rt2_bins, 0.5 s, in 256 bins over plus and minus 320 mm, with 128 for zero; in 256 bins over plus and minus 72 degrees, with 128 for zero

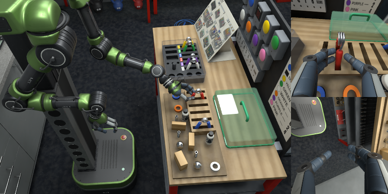R 170 -226 957, 35 -2 -94, 94 -4 35, 40, tips 0 -29 145, 12 28 146, -12 28 146. L 623 -21 941, 84 -5 -54, -6 -100 -1, 20, tips 0 19 145, 12 -18 147, -12 -18 147. Base. Camera 390 -930 2077, -2 63 -78, 100 -4 -6

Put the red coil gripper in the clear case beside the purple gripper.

0 128 128 128 128 128 128 175 128 128 128 128 128 128 128 128 128 128 128 128 128 128 128 255 128 121 125 128 134 125 128 134 126 128 128 128
